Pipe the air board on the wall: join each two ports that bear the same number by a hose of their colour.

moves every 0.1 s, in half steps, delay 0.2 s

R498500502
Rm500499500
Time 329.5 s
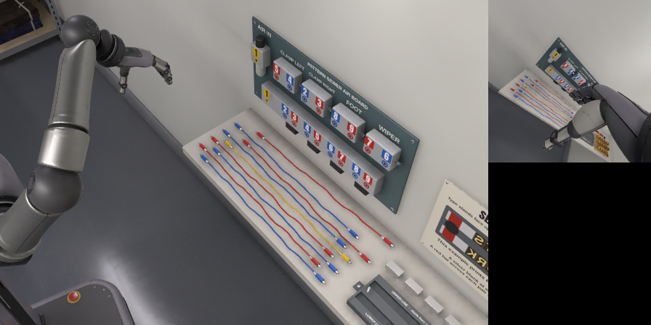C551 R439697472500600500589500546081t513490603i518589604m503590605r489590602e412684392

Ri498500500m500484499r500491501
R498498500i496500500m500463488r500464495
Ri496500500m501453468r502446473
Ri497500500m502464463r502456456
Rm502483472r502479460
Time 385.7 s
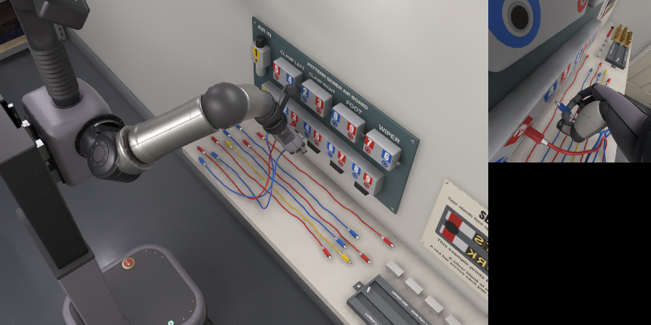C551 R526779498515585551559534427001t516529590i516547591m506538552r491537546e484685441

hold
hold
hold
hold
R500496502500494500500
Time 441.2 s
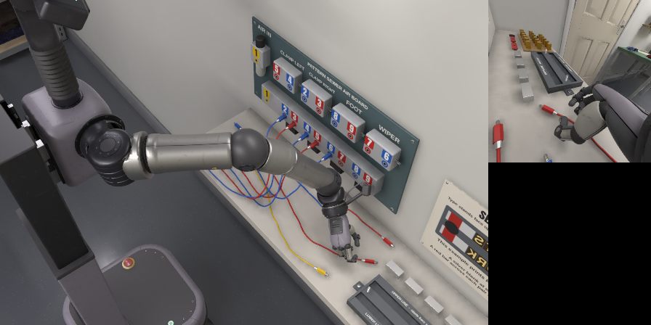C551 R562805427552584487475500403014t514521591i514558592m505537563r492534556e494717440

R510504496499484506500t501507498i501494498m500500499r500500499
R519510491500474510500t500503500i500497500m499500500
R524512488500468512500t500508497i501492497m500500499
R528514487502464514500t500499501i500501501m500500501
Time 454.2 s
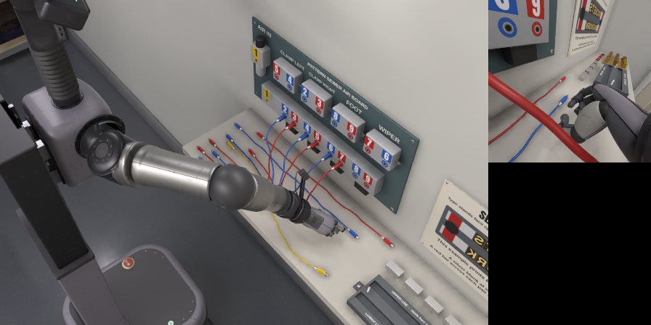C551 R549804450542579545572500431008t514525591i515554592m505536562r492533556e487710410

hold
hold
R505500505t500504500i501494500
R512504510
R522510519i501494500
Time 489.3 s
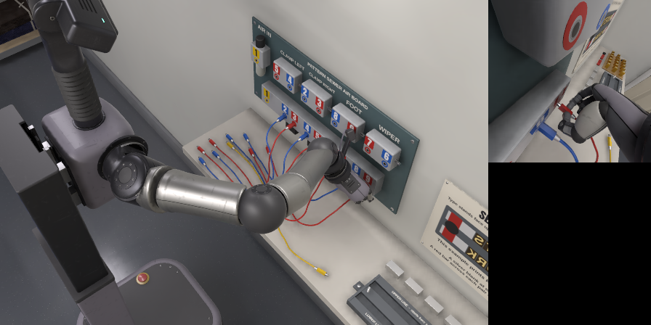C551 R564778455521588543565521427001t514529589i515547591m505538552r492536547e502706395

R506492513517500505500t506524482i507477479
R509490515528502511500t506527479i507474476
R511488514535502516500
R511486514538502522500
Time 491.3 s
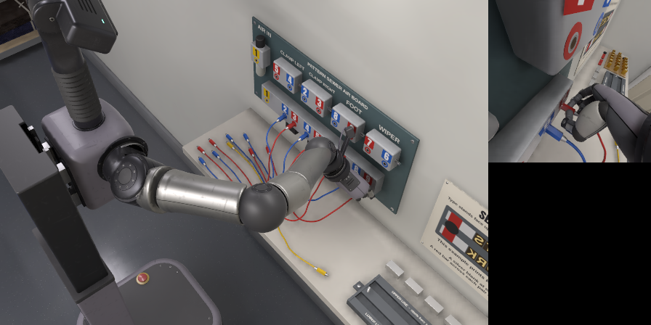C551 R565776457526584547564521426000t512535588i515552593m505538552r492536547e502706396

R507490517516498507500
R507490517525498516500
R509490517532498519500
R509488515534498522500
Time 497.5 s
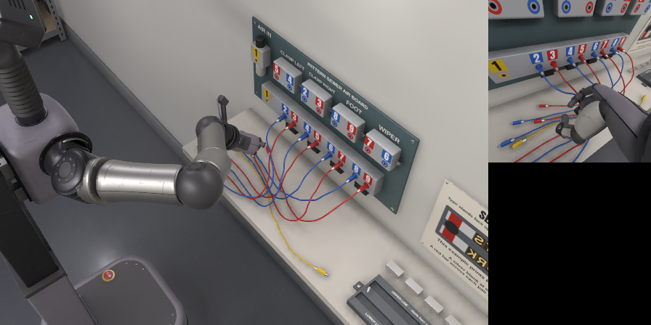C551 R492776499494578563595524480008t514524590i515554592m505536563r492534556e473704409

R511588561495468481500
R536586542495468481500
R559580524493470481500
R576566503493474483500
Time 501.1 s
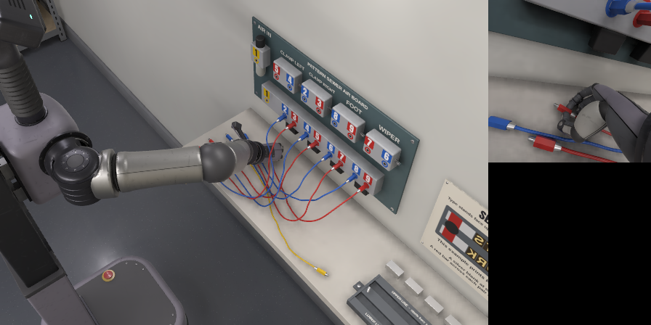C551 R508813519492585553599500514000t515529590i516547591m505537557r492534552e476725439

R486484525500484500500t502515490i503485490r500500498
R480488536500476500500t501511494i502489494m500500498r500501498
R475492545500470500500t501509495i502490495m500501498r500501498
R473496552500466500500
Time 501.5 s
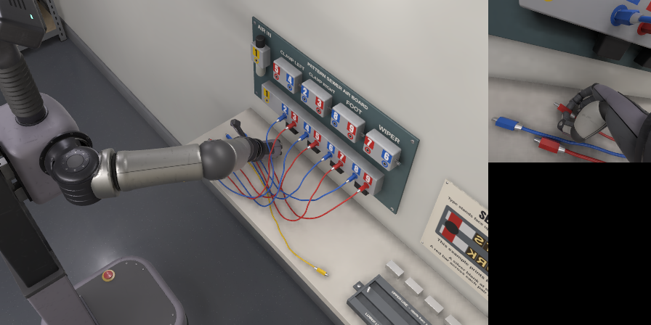C551 R506811522488585552598500522000t515529590i516547591m506537554r492534549e476724440

R473498552500466500500i502490494r500501499
R474502547500468500500
R478506538500474500500
R484508525
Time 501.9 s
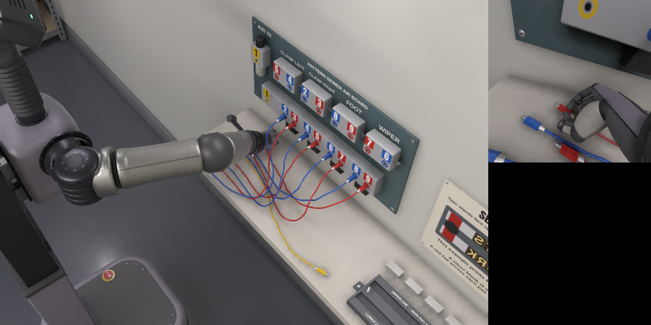C551 R502811529479585549592501538001t515529590i515547591m505538553r492535547e475724444

R492508514502492498500t500507496i501493495
Rt500503499i500497499
R498502500t500499500i500501500
R498500500500500500500t500498500i500502500
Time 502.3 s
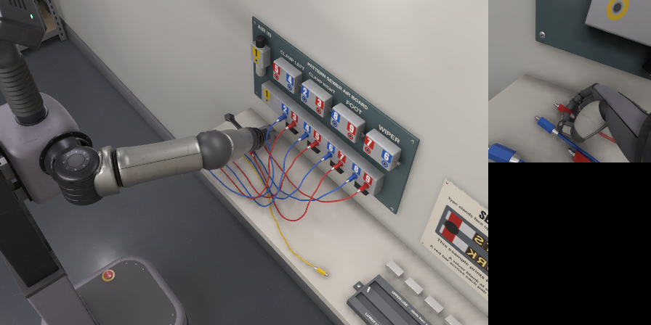C551 R500812534475585547588500547001t515528590i515547591m505538553r492536547e474726448

R498500500t500497500i499504500
Rt500496500i499504500
Rt500493501i499507500m500499504r500499504
Rt499493501m500500505
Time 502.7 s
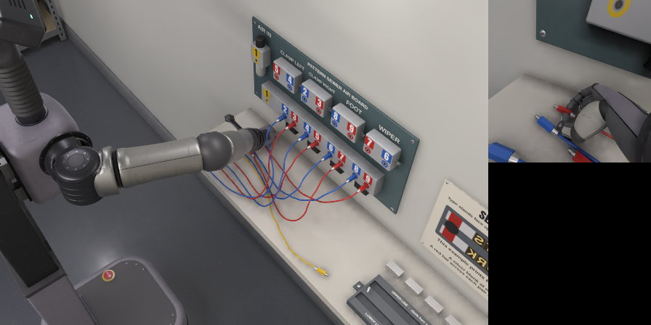C551 R500813534475585547588500547006t515526590i515551592m505538553r492536547e474727448

Rt499494500m500501506r500499505
Rt499499499m500500505r500499505
Ri500501500m500500504
Rt500502500m500499503
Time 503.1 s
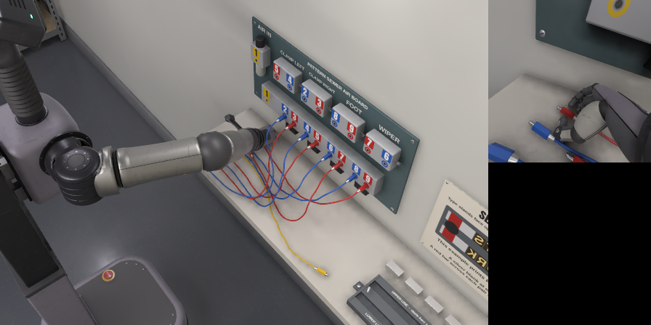C551 R500813534475585547588500547015t514519591i514556591m506538558r492534552e474727448

R498496500t500503500
R498484500
R498472498m500500501
R498462490
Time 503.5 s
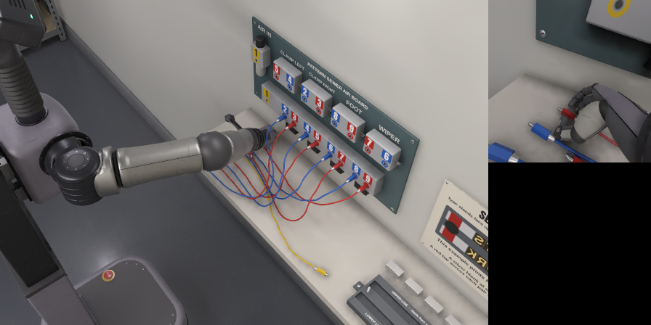C551 R500813534475585547588500547012t514521590i514556591m506537562r492534555e474727448

R498460480
R499464470
R500472465
R499484472
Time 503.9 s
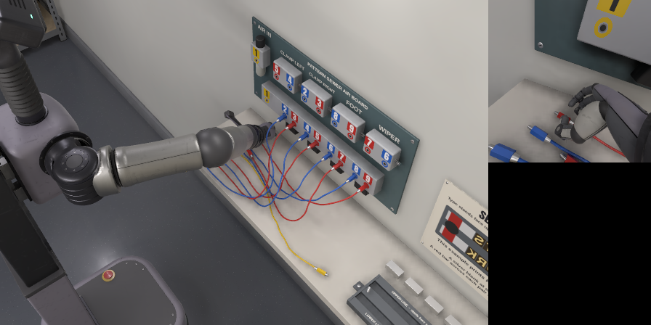C551 R500807532475585547588500547011t514523590i514556591m505537562r492534555e475722446

hold
R497496496
hold
hold
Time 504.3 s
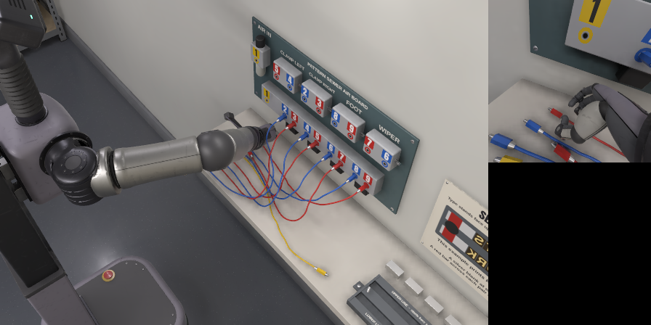C551 R500804527475585547588500547011t514523590i514556591m505537562r492534555e476719441

R480496489500494500500t500501499i500498499
R462494478500488500500t501507498i501492497m500500498r500500499
R430494460500480500500t500503499i500497499m499500500r500500501
R407496445500472500500t501509497i501492497m500500498r500500498e509504423
R393500436500468500500t500497502i499504502m500500501r500500501e506508420
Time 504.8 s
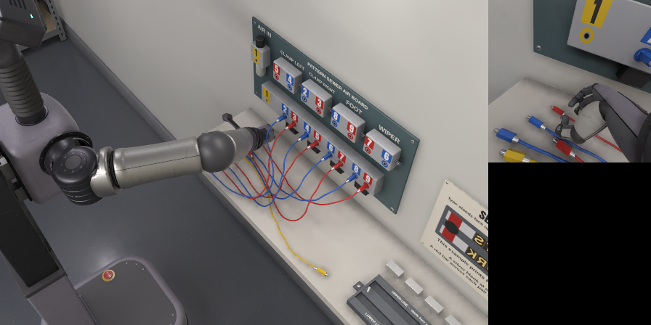C551 R498804526474585546587500550008t514524589i515554590m506537562r492534555e477718439

R391500432500466500500t500496502i499504502
R391504432500468500500
R393504436500470500500
R410504449500476500500
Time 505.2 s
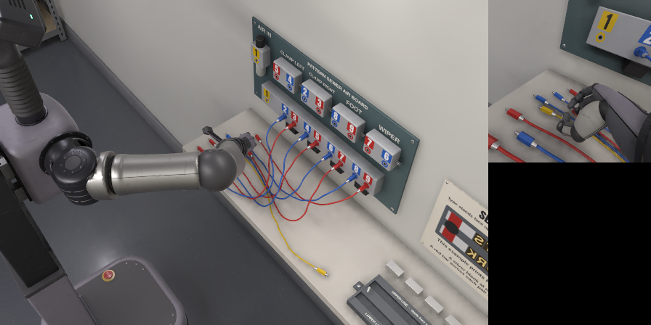C551 R479804514466585540576500565007t515525590i515554591m505537562r492534555e477719423

R432504461500484500500
R462504478
hold
hold
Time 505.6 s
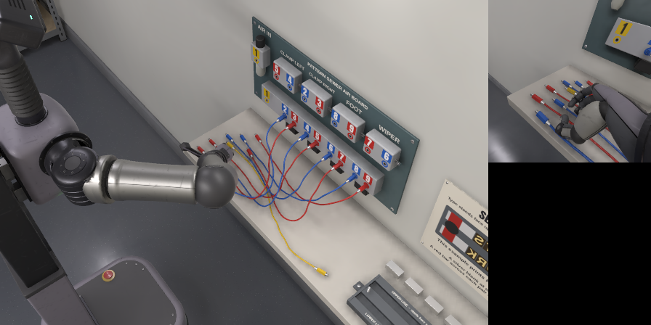C551 R465805506461585536567499574009t515524591i514555592m505537562r492534556e477719417

R498500500
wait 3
R488508512
R476518523
R469530530500500502500
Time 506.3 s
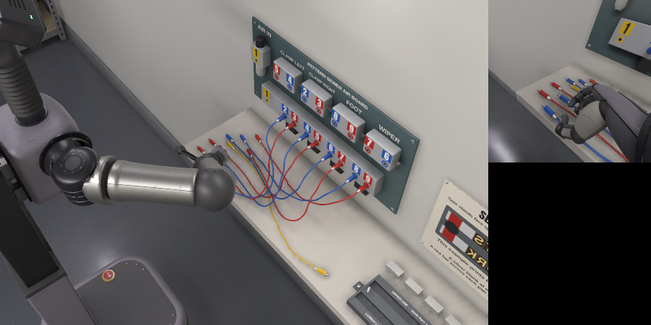C551 R463805505461585535566500575009t515524591i514555592m505537562r492534556e477720417

R470534528
R479532520
R490528510
R496518503
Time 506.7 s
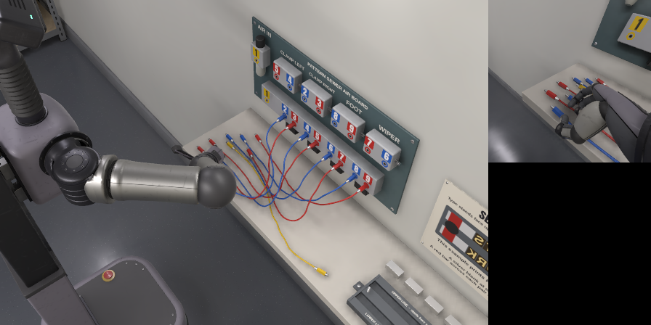C551 R459809509460585535566500575009t515524591i514555592m505537562r492534556e477724421

hold
hold
Rt500504500i501496500
Rt500505500i501495500
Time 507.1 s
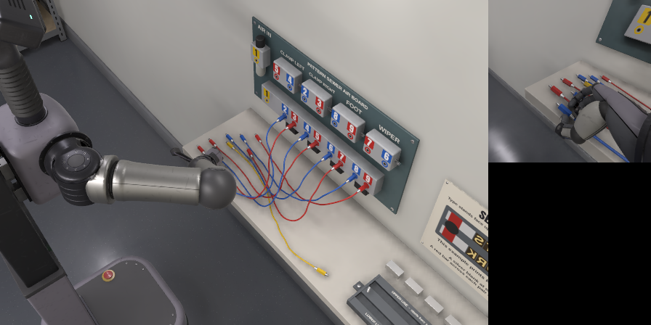C551 R458813510460584536566500575009t515524591i514555592m505537562r492533555e477728423

hold
Ri500495500
Ri500495500
Rt500501498i500496498
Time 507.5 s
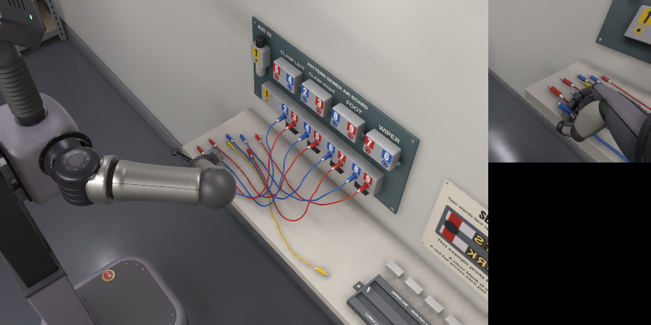C551 R458813510460585536566500575004t515528591i515551592m505537562r492533555e477728423

Rt500503498i501495498m500500499r500501499
Rm500500498r500501498
R498500500i501495498
R498490500t501504499i501495498m500500498
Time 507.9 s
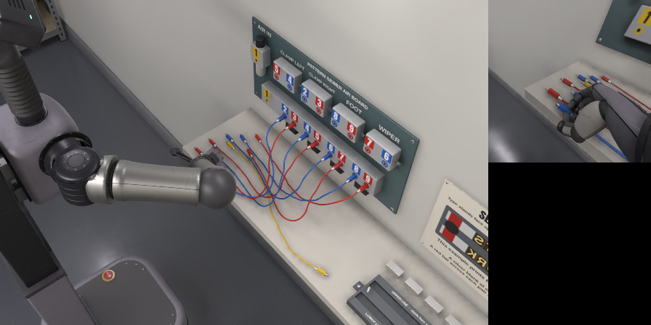C551 R458813510460585536566500575002t515528590i515549591m505537562r492534555e477728423

R498476502t501505498i501494497r500500499
R505462505t501506497i501494497r500500499
R510456508t501507497i501493497m500500499r500500499
R507466507t501508497m500500498r500500498
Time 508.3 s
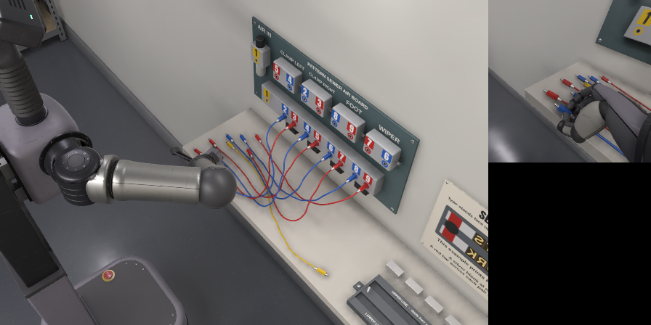C551 R458811510460584535566500575001t515528590i516547591m505537559r492534553e477725423

Ri502492496m500500497r500500498
Rt501509496i502491495r500500498
Rt501510495i501490494m500500498r500500498
Rt501511495m500500498r500500498
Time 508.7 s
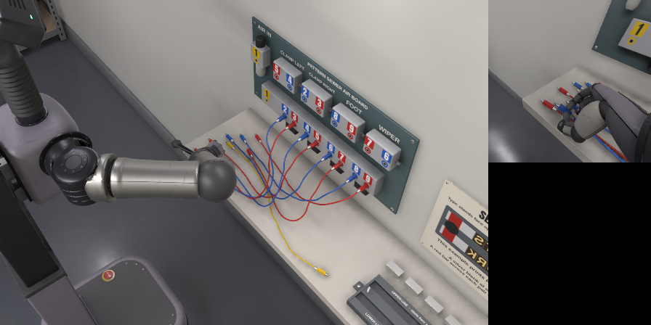C551 R460806511460584535566500575000t515529590i516547592m505537558r492534551e478721423

Rt502512494i499489493m500500498r500501498
hold
hold
Rm500501498r500501499
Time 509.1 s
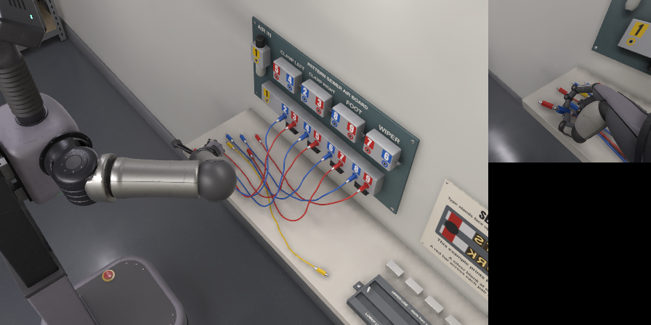C551 R460806511460584535566500575000t513529591i521545591m505537555r492535549e478721423

hold
hold
hold
R500490500498502500500
R502478500498506500500
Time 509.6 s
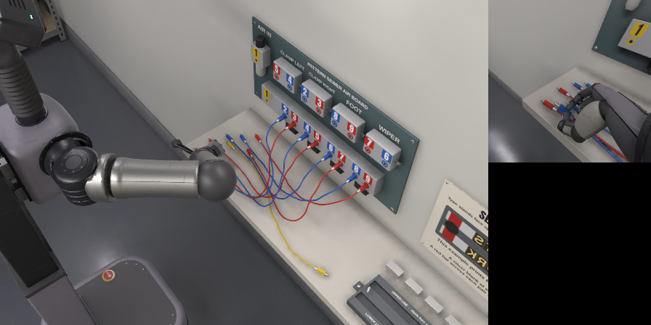C551 R460806511460584535566500575001t514529591i515546592m505538553r492536548e478721423

R506460497498516502500
R509446494499526504500e497462482
R515438491497536507500
R516436489497540507500
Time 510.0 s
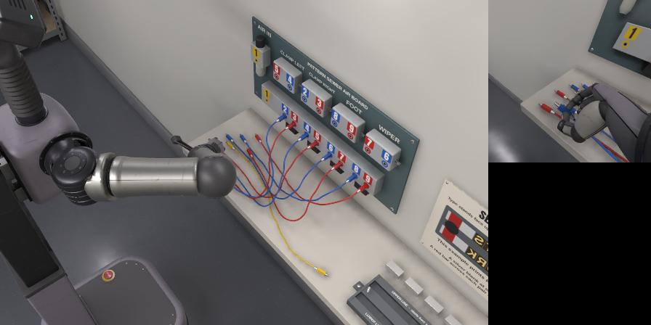C551 R461802511461584537570501571001t514529591i515546592m505538553r492536548e477718423

R518436489497544507500
R520436488497546507500
R523436490495546507500
R525438490495546509500
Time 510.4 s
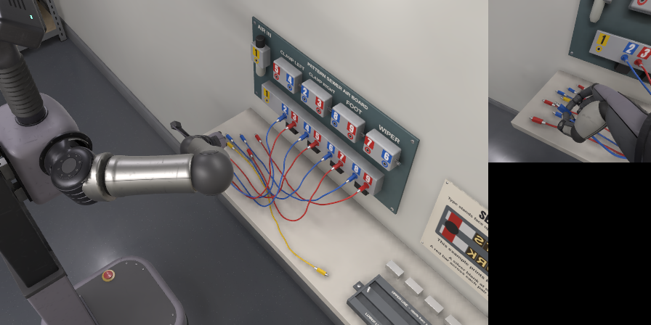C551 R464791509467583544585505553001t514529591i515546592m505538553r492536548e476710420

R527440491495546509500
R529442491497546507500e490466490
R531442491497544507500
R532442488497544507500
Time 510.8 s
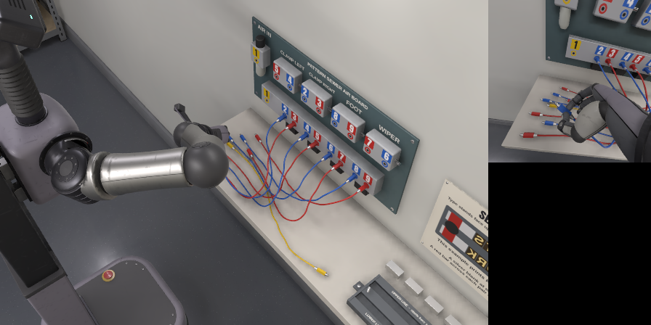C551 R469780507476583550596511527001t514529591i515546592m505538553r492536548e475702418

R535442490497546507500
R535444490495546507500t503512493i502490494r500500499
R537446491495546509500
R539448491497546509500
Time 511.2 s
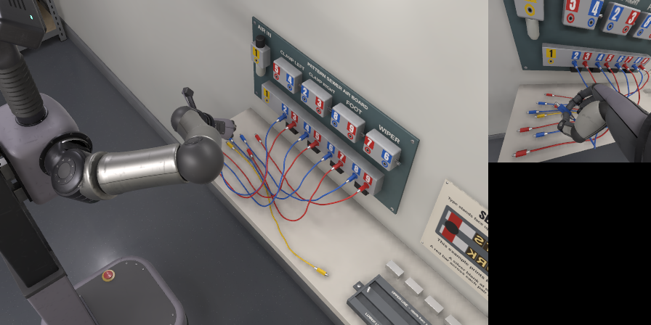C551 R475771505487583554599515501001t514529591i515546592m505538553r492536548e473697417

R541448491497546509500
R541450491497546507500
R543450490495546507500
R543452490495546507500
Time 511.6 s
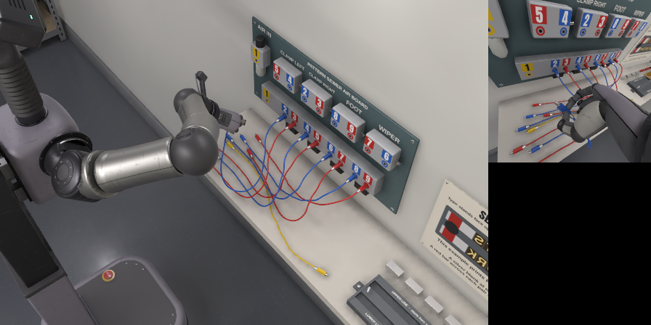C551 R483762503497584555594520474000t515529590i517547593m505538553r492536547e470691417

R547454490497544507500
R547458490497544507500
R549460491497544507500
R552464493495546507500t502511494i501489492
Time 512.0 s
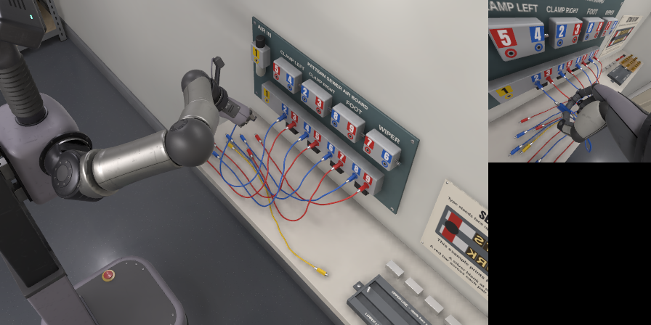C551 R491754501508585552583523450000t515529590i517547593m505538553r492536547e469687420

R554468493495546507500
R555472492497546509500
R559476492497544507500
R561484491497544507500
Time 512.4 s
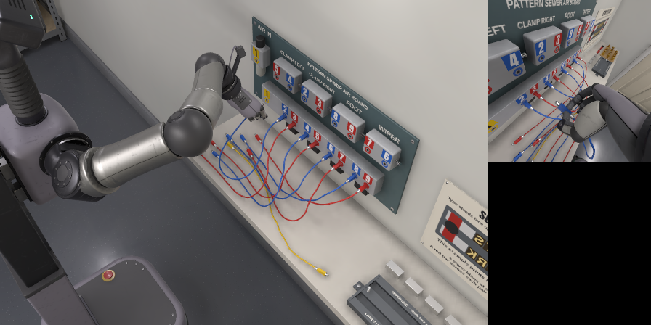C551 R502748499518587546563526427000t515529590i515547592m505538553r492536547e468685425

R564494493497538505500
R564502493499530504500t502512494i503488492
R556508494498518502500t502515492i503486490
R544508494t502517490i504484488
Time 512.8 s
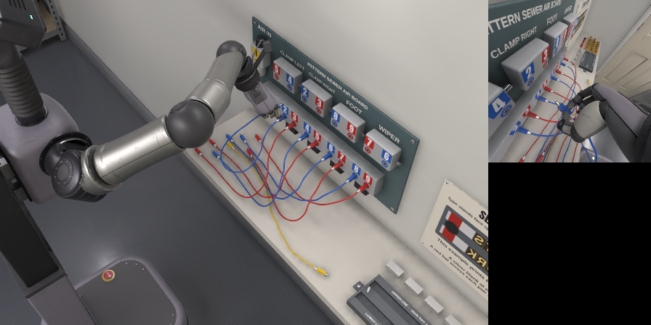C551 R512746498525588541545527415000t515529590i515547592m505538553r492536547e468686430

R524506498500504500500t502516491i504485489
Rt501512494i502489492
Rt501511495i502489493
Ri502489493
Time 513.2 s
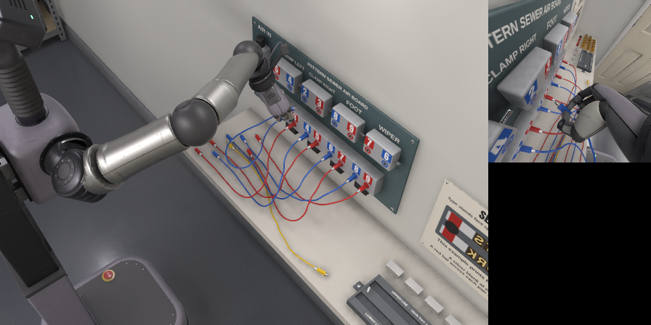C551 R519748497526588539539527412000t515529590i515547592m505538553r492536547e469688433

hold
hold
hold
hold
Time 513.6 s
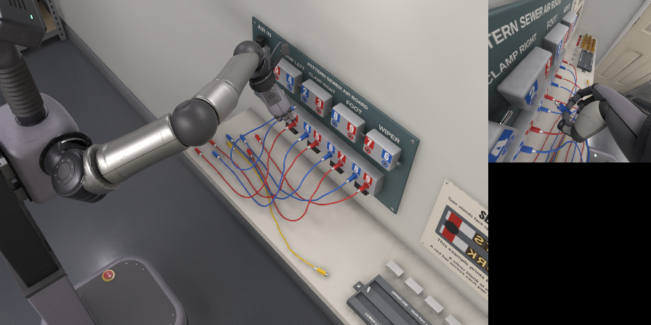C551 R519748497526588539539527412000t515529590i517547592m505538553r492536547e469689433

hold
hold
hold
hold
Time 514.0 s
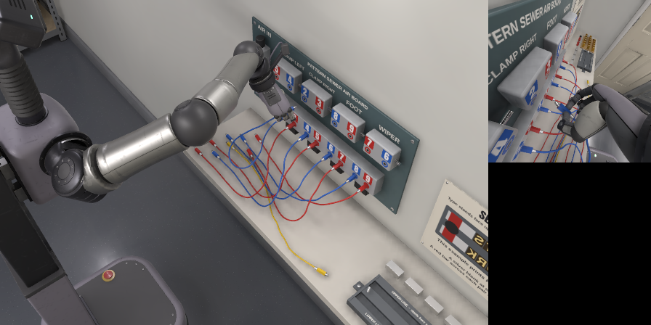C551 R519748497526588539539527412000t515529591i517547592m505538553r492536547e469689433

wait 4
R505498507497488505500
R515496514494476511500
R522496521493466516500
R524496520493464516500
R517498515494474511500t503511494
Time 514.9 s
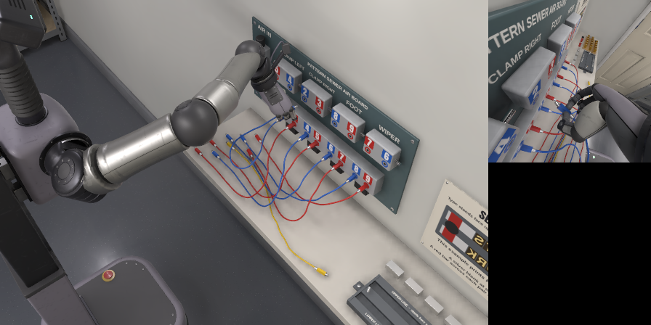C551 R520748498522590539543527414000t515529591i517547592m505538553r492536547e470689434

R507498507497486505500
hold
hold
hold
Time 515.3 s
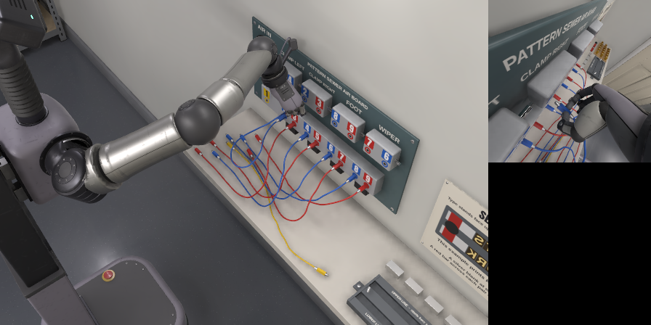C551 R523748500508592538555528421000t515529591i517547592m505538553r492536547e470691436

hold
hold
hold
hold
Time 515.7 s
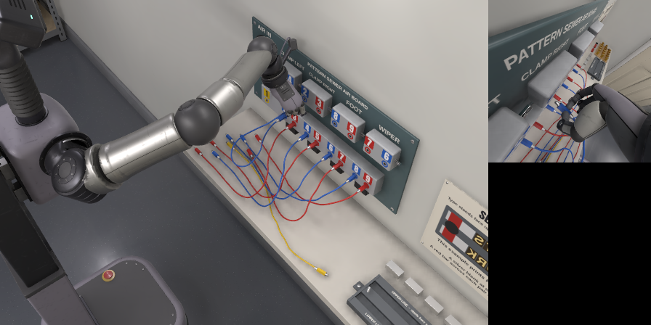C551 R523748500508592538555527421000t516529590i517547592m505538553r492536547e470691436

hold
hold
hold
hold
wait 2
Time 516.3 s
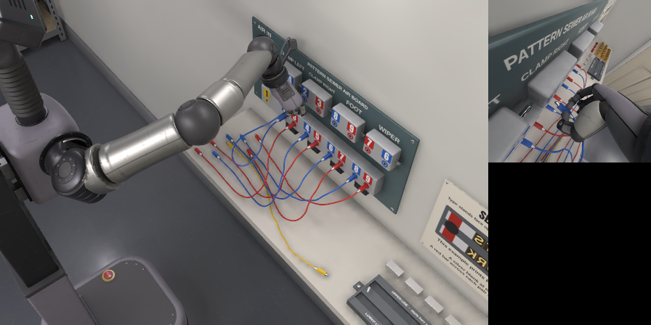C551 R523748500509592538555527421000t516529590i517547592m505538553r492536547e470691436

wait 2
R498496502500494500500
R501494504500488500500
R505494507500486498500
R510494508497488496500
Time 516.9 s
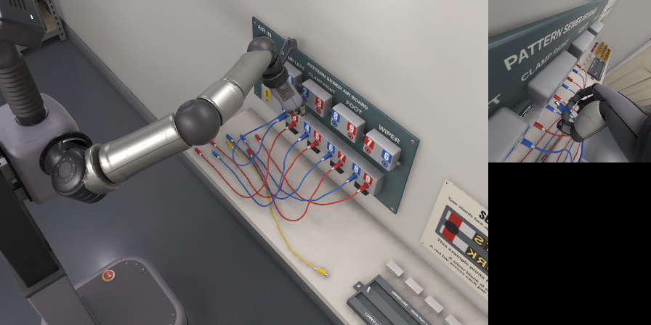C551 R523748500508592538556527422000t516529590i517547592m505538553r492536547e470691436

R508496511490492492500
R506496511483496485500
R504494511476498478500
R504494510471500475500t502513494i502488492
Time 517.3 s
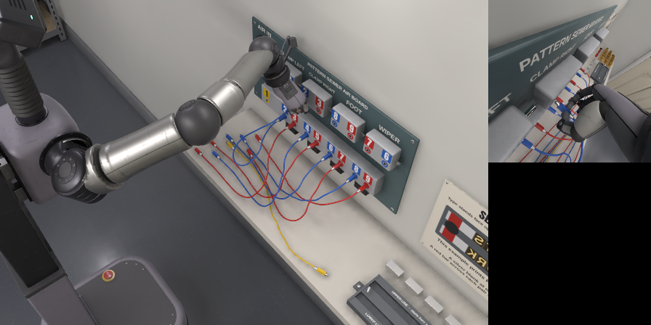C551 R525747501507593537562525426000t516529590i517547592m505538553r492536547e470692437

R502494510468500471500t502515492i502486490
R502496510468500471500t503517490i503484488
R504498510475500474500t503519488i504482486
R503498508480500479500t504521486i505481484
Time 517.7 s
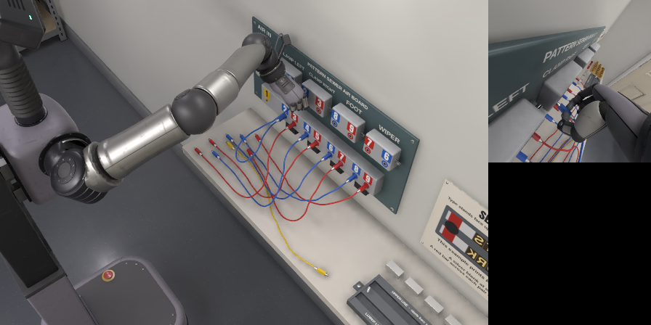C551 R526747502521596520565502424000t515529591i515547592m505538553r492536547e468690446

Rt504523484i505479482
R501498506
hold
hold
